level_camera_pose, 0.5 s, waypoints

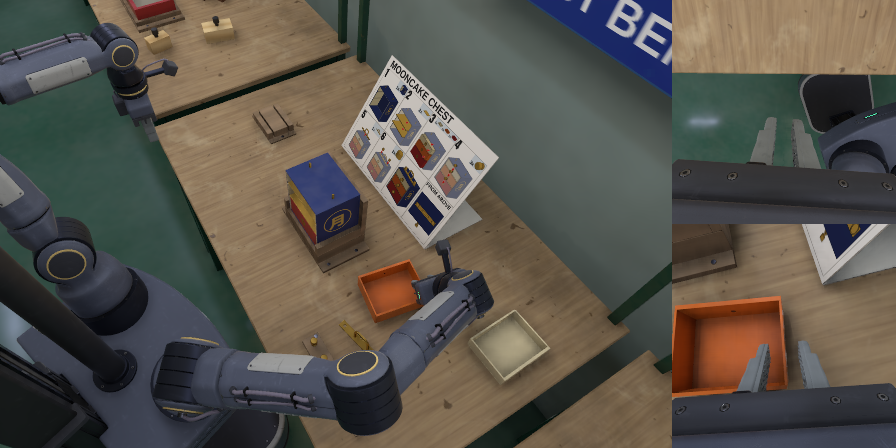R 208 966 510, -20 82 54, 94 0 35, 30. L -419 763 785, 0 100 0, 43 1 -90, 16. Base. Camera 1023, 0 82 57, 100 0 0
R552742377480582554594500535030 L395691446500600500543501410016 B500500500

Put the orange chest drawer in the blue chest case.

R550733382490596528594499535031
